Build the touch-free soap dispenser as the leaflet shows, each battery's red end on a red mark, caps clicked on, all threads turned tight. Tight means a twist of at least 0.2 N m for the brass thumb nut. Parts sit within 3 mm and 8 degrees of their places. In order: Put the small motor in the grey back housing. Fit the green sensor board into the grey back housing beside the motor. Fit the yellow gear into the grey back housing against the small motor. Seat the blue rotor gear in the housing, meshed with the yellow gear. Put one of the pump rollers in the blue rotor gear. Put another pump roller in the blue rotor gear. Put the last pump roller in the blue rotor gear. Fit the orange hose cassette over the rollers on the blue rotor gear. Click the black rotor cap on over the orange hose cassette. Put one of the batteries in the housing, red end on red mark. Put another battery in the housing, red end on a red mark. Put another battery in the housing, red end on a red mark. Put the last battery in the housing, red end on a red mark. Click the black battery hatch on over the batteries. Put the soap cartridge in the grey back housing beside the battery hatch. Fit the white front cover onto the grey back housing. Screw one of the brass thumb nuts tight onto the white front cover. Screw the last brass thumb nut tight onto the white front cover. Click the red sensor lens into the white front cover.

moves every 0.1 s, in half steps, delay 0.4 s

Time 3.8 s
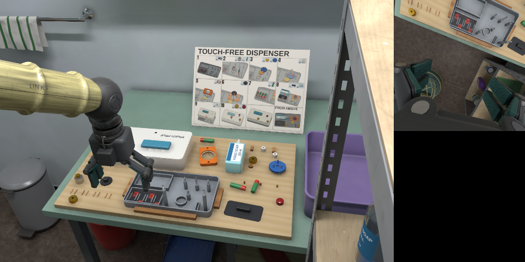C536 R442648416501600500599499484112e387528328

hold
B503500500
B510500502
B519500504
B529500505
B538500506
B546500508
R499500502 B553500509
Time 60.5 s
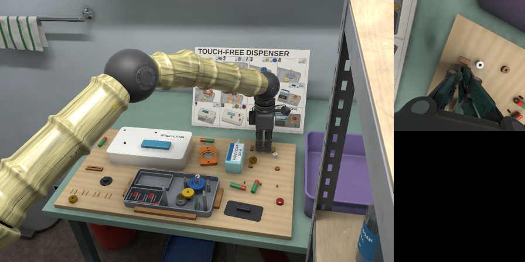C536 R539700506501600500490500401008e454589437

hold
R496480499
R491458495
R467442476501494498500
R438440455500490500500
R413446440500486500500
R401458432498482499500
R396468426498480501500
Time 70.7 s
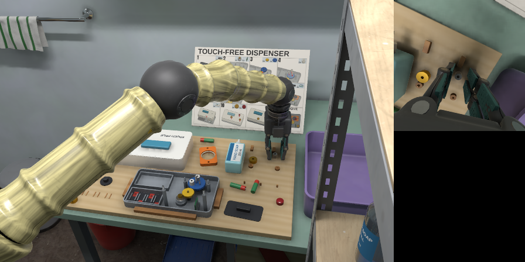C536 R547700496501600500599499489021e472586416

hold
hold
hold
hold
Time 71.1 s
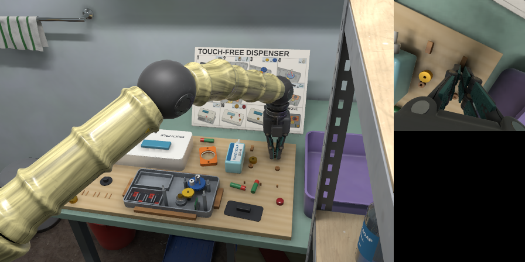C536 R547699496501600499599499489008e472587416

R504504499
R507506498
R507506498
R507508498
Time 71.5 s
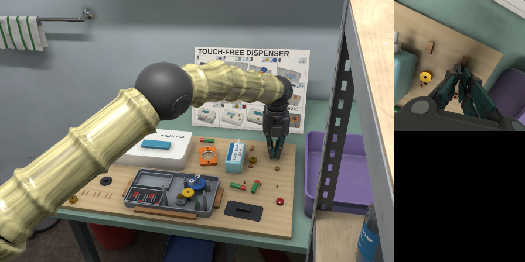C536 R546699496501600499599499489008e473589416

hold
hold
R503492497
R497474495501502498500
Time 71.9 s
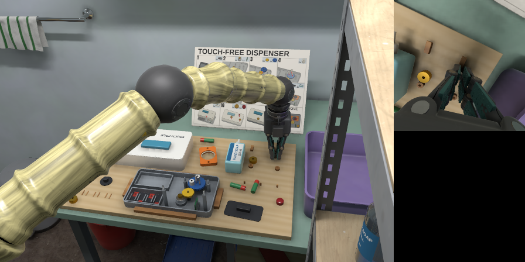C536 R547700497500600500599500489008e473591417

R470454483500508500500
R439444466500516500500
R411448454500522500500
R393458446498526499500
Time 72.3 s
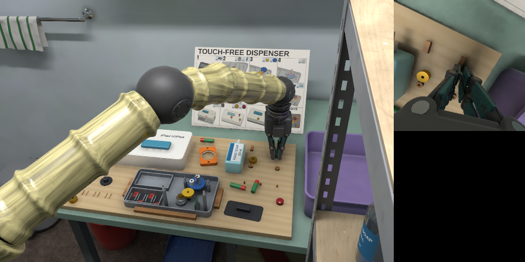C536 R548699496501600500599499489008e473588415

R385466444496530499500
R383470443498534501500
R386474442498534501500
R390478441498534501500
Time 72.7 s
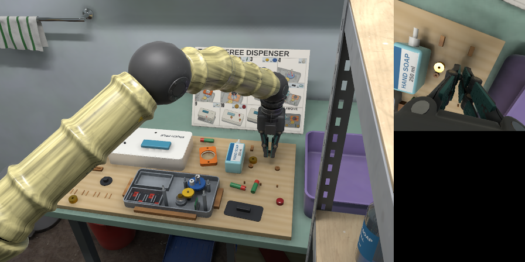C536 R536691488500600501597500475008e465563407

R396482443498534501500e463452483
R403488445498530501500
R419498448499524504500
R438512455499520504500
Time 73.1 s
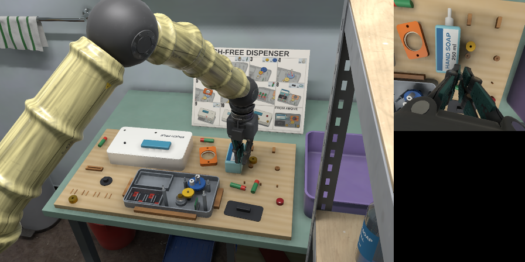C536 R512685475501600501588499452008e450543403

R464526467499514504500
R474528482
R479518492500502500500
R490510497
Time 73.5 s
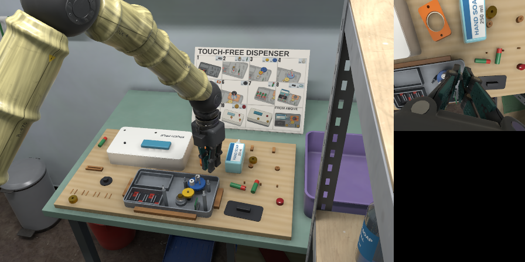C536 R490681464502600501576499435008e440533400

R498506499
R502506499
hold
R498500499
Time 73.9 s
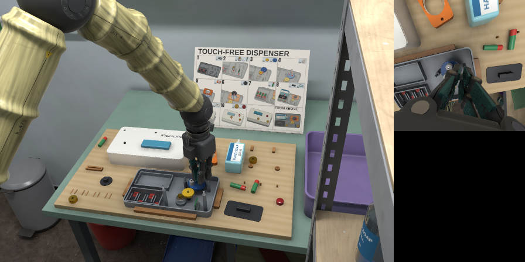C536 R486687460501600500573500431008e440534402

hold
hold
hold
hold
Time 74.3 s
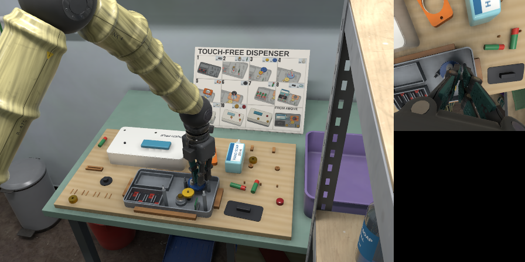C536 R486688460500600500573500431008e440534402

hold
hold
hold
R491504502
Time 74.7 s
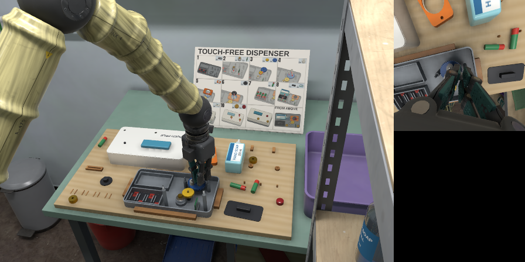C536 R486688460500600500573500431008e440534402

R485508502
hold
hold
hold
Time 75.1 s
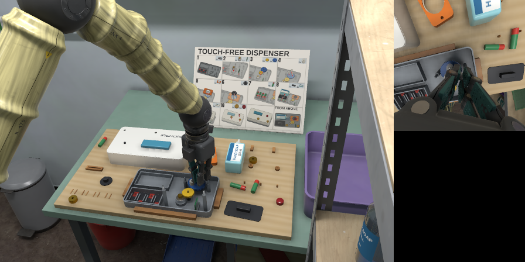C536 R486688460501600500573500431008e440534402

R498500499
hold
hold
R498496501
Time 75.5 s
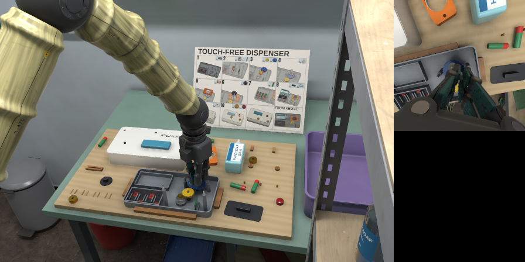C536 R484689460500600500573500431008e440535403

R496494501
R496494501
hold
hold
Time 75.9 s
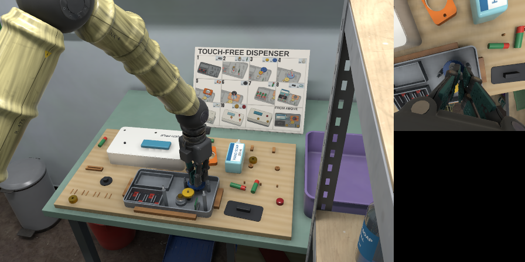C536 R484689460501600500573500431008e439534403

R498500501500500500510
R498500501500500500506
R498498499
hold
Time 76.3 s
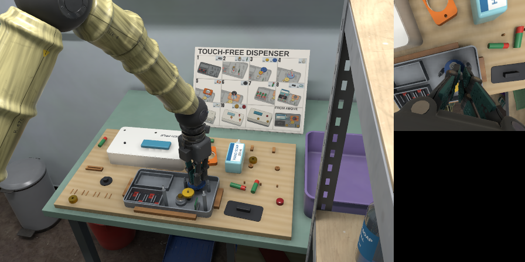C536 R484688460501600500573500431008e439534403

hold
hold
R500484506500498500506
R503468520500490500532
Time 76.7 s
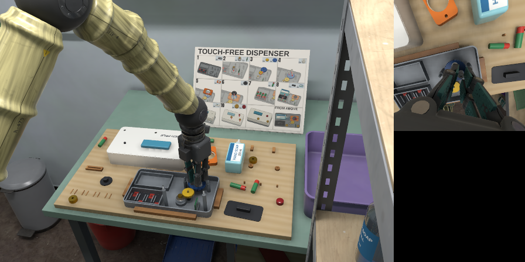C536 R483688461501600500573500431014e439534403

R508472552500474500500
R514486587498456499538
R522504612498440499500
R524514619500432500500
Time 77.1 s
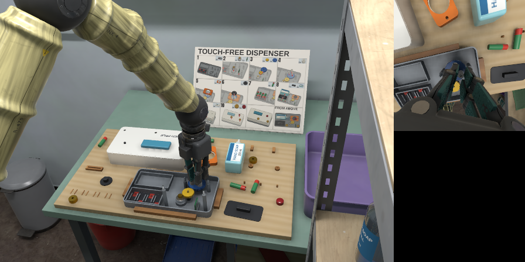C536 R484685463500600500575500434031e438533402

R520520610502436501500
R517524594502446501500
R512530568502464499500
R507534541502480499500
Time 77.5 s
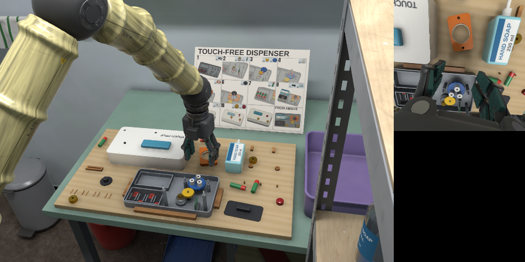C536 R488685485500600499596499470069e446544409

R501528517502490499500
R499520502
R498510499
hold
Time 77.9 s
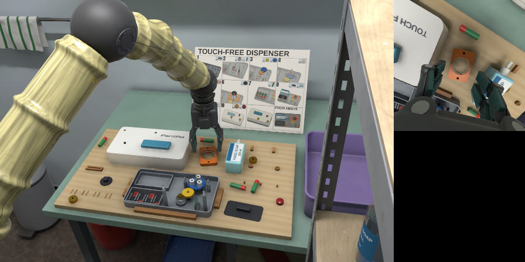C536 R491691501500600499600500500069e452557417

R498500499
hold
hold
R498516499
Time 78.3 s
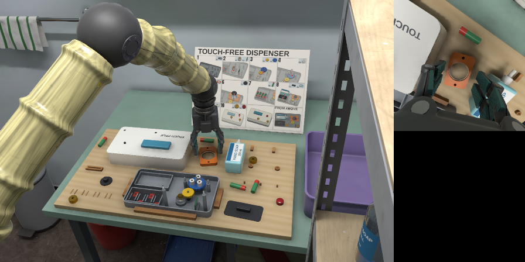C536 R492695502501600500600499501069e452558418

R498532501502498501500
R498532501
R498522499
R498508499
R498502499
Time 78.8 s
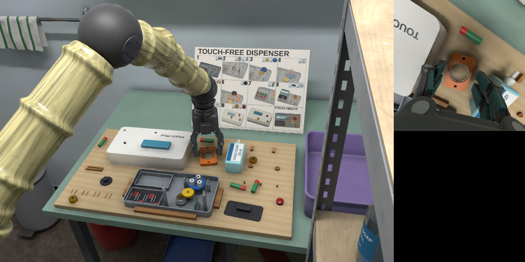C536 R491698502501600500600499502069e453561419

hold
R501500498500500500477
hold
hold
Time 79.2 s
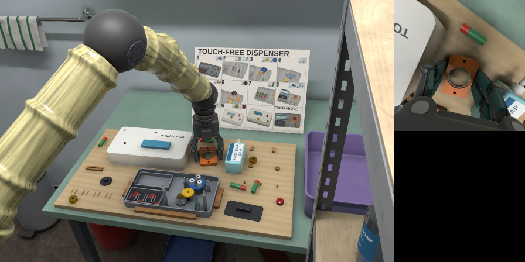C536 R491701502501600500600499502069e454562420

hold
hold
hold
R497480497500496500500
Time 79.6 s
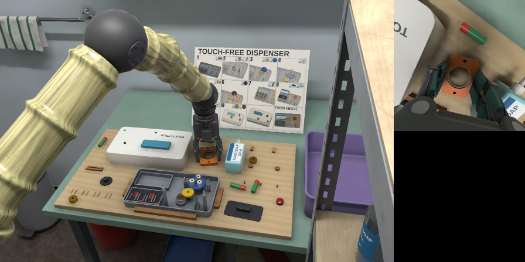C536 R491702502500600500600500502057e454562420

R495460490500488500500
R490446464500466500500e516462444
R483444435500440500500e531454415
R479450421500424500500e536456402
R478458419498414499500e539468399
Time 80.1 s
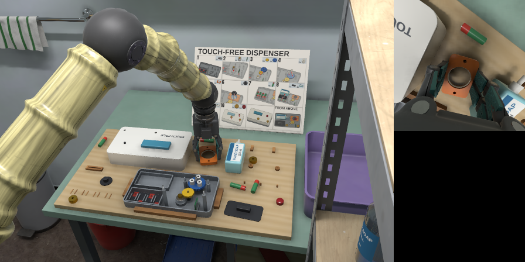C536 R491698501500600501600500506057e454559418

R478466417496410499500
R480470417498412501500
R478474417498422501500
R480484419498432499500
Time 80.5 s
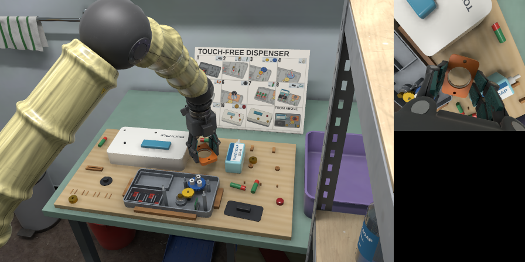C536 R487687485501600501582499558057e461550397

R485502444498454499500
R490518468498476499500
R497524489498490499500
R499518496
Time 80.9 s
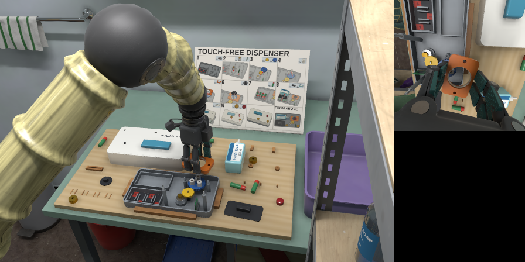C536 R483682467501600501534499594057e469547375

R499508498
R498502499
hold
R498502499
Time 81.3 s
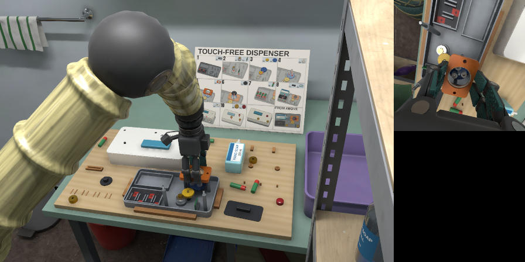C536 R482686463501600500524500597057e471548373

hold
hold
hold
hold
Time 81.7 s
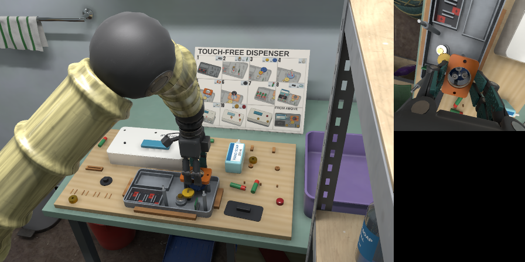C536 R482687463501600500524500597057e471549373

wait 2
R499502502
R499508502
R499510502e510512503
R500510500e510512501
R498514499e507510506
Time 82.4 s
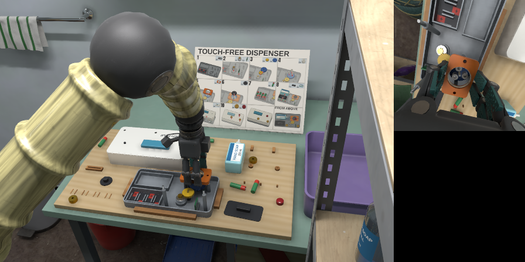C536 R482687463501600500524500597057e471549374

R498518499500500500500e503508511
R500516500
R500508500
hold
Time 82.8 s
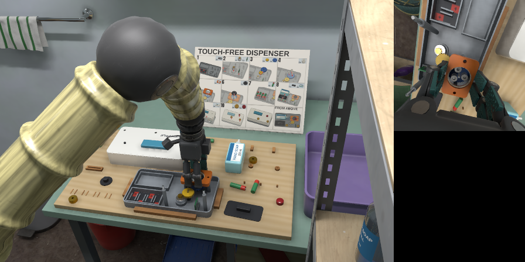C536 R482690463500600500524500597057e473551374

hold
R500500500500500500510
R500500500500500500505
hold
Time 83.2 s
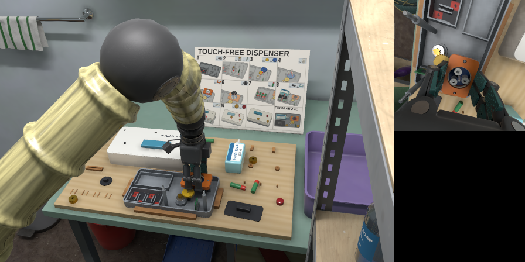C536 R482692463500600500524500597057e473552376

hold
hold
R498498499
hold
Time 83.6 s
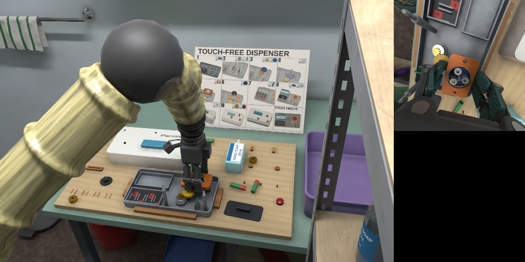C536 R482693463500600500524500597063e473552376

hold
R498482499
R496464499500500500497
R489452501
R478450504500500500483
R447464512500502500500
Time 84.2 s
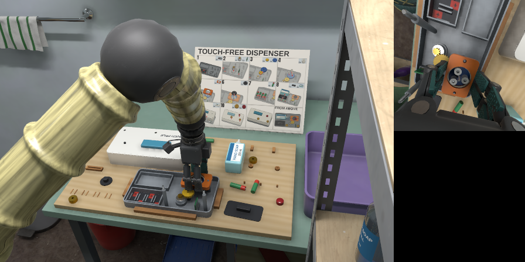C536 R482692463500600500524500597063e473551375

R413480519500504500485e463470529
R395494524498504499500e456470546
R388502526500506500500e449472554
R385506525500506500500e446474559
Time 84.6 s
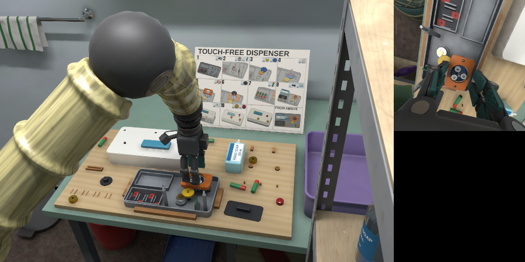C536 R478682464500600500524500597045e468545373

R385506525500506500500
R385508525500508500500
R385508525501508502500
R386510526501506502500
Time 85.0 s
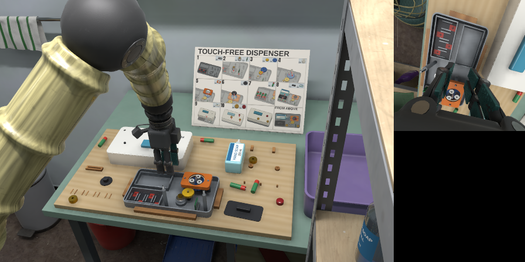C536 R455682469501600500528500596033e457539385

R391510525502506501500
R400516523
R415520519499502502500e455504549
R444526513499502502500e474512540
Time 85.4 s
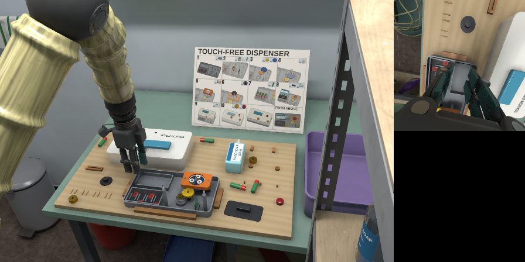C536 R430683475501600500533500594033e441533400

R471530508501502502500
R486528504
R496520501
R500510500
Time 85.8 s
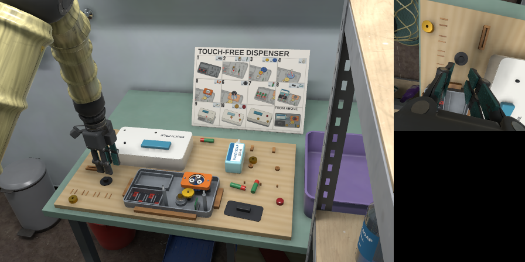C536 R410687479501600499535500594033e428533411

hold
R500500500
hold
hold
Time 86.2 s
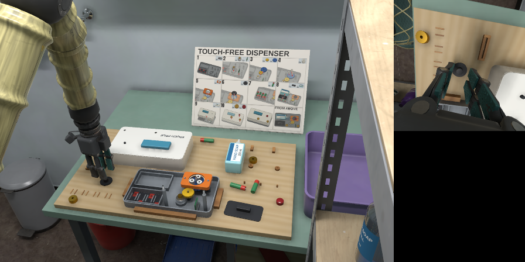C536 R407693480500600500536500593033e427536415

hold
hold
hold
R500500500
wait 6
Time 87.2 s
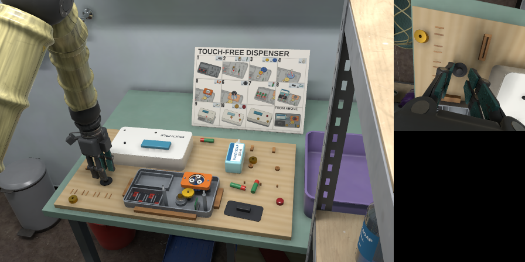C536 R407693480500600500536500593033e427536415

R498512499
R498524501500502500500
R498528501
R500526500
R500520500
R498512499
R498508499
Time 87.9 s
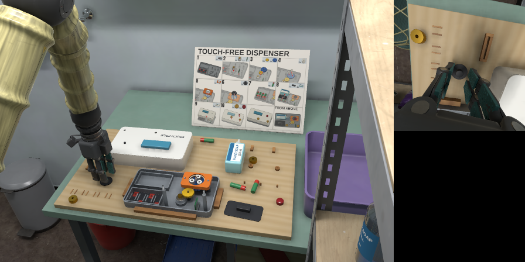C536 R407698480500600500537500593033e426538419

hold
hold
R500500500500500500467
hold
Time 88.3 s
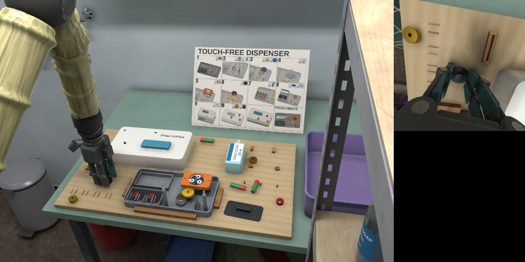C536 R407701480500600500537500593033e426540421

hold
hold
hold
hold
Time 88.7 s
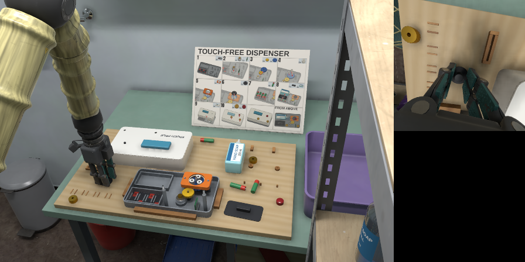C536 R407701480500600500537500593014e426540421

R501482498
R509464496
R538454490500504500500
R571454483500508500500
R598462478500510500500
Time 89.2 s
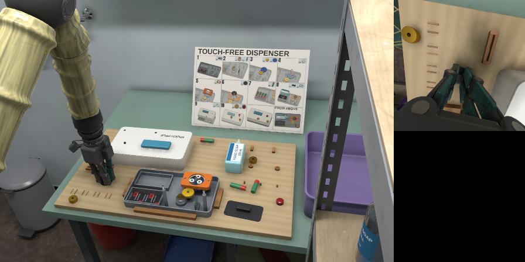C536 R407700480500600500537500593013e426539420

R609468475500512500500
R612472474498514499500
R614474472499516498500
R616476473499516498500e552504436
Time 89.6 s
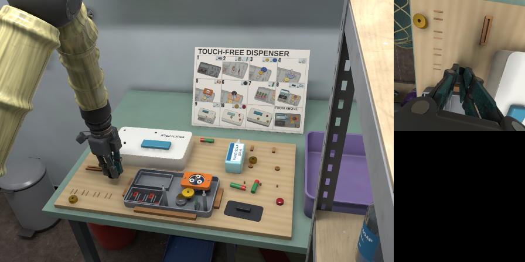C536 R422690477500600501541499591013e436535407

R614474472501514498500
R616476473501514498500
R614476474499514498500
R604482478499512498500
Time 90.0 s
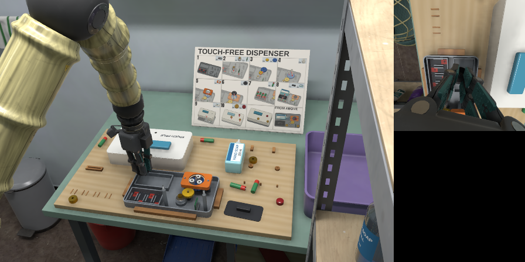C536 R447684471500600500551500586013e450536391

R589492480498510499500
R565508485e528520483
R541518493501504498500e520518497
R520518497e509510507
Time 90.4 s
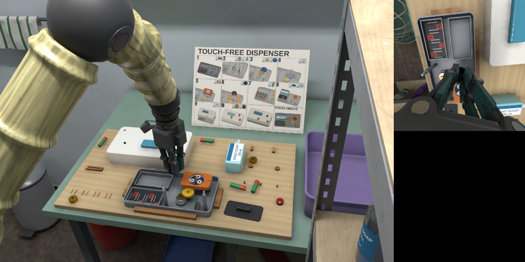C536 R472680465500600500560500580013e459538379

R502514499e502506509
R498508499e500504506
R498504499
hold
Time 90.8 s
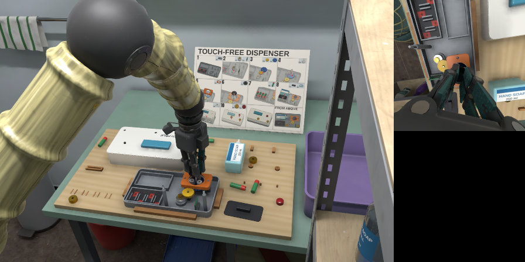C536 R482683463500600500563500578013e464542376

R498500499
R498500499
hold
hold
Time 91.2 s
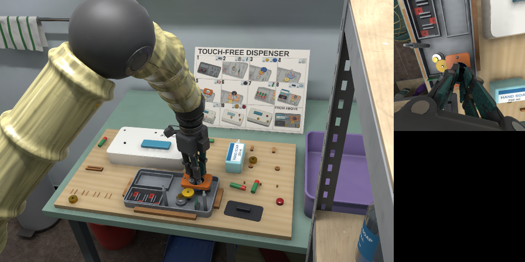C536 R482684463500600500563500578013e464543377

hold
R498502499
R496508499
R496510501
R498510501
R500508500
R501510498
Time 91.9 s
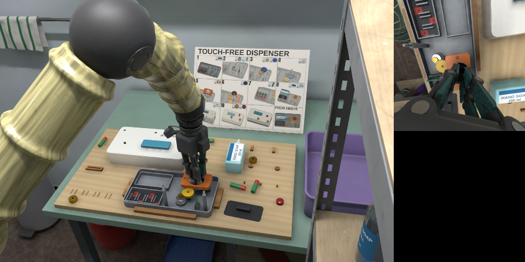C536 R482685463500600500563500578013e464543378

R498508499
R498508499
R498508499
R498508499
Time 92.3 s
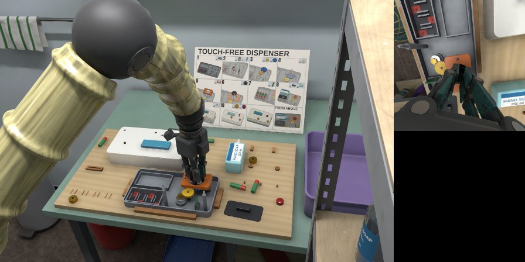C536 R482687463500600500562500578013e465544379

R500512500
R500516500
hold
hold
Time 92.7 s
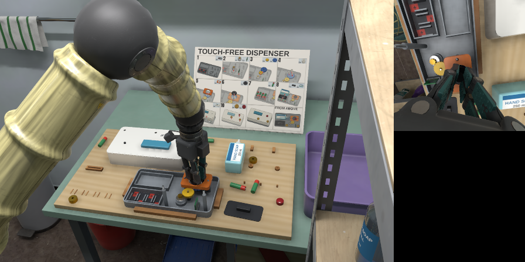C536 R482688463501600500562499578013e465544380

R500506500
R500496500
hold
R498494499
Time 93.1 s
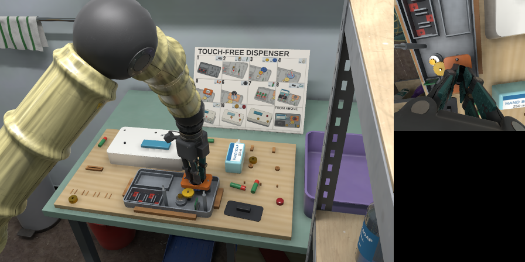C536 R482689463501600501563499578013e465545380

hold
hold
hold
R498498499
